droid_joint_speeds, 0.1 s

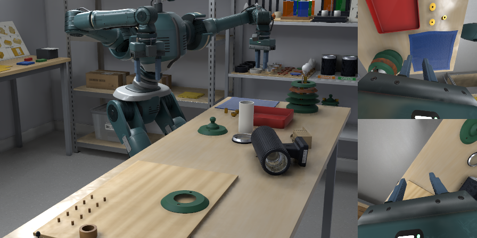R joints 133 67 -125 92 -74 95 -140, 442 -418 1005, 0 0 -100, 32 95 0, 60. L joints 120 63 -111 115 104 -89 141, 400 281 959, 0 -1 -100, -100 -4 0, 28. Torso joints 318. Base. Camera 1707 -1483 1311, -70 67 -27, 69 72 -1

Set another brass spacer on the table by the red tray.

[0.00, 0.00, 0.00, 0.00, 0.00, 0.00, 0.00, 0.45, -0.11, 0.11, 0.01, -0.69, -0.13, -0.11, -0.42, 0.75, 0.000, 0.000, 0.000, 0.00]
